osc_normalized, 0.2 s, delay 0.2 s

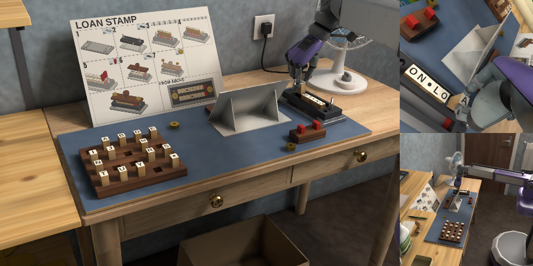R 765 -93 93, 16 -16 -97, -12 98 -18, 0, tips 15 34 122, 16 61 122, 7 33 70, -8 29 64, -17 31 57. Base. Camera -160 612 566, 80 -33 -50, -38 -93 1

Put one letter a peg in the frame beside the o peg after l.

[-0.005, 0.000, -0.027, -0.007, -0.014, -0.021, 1.00, 0.000, 0.000, 0.000, 0.000, 0.000, 0.000, 0.000, 0.000, 0.000, 0.000, 0.000, 0.000, 0.000, 0.000, 0.000, 0.000, 0.000, 0.000]
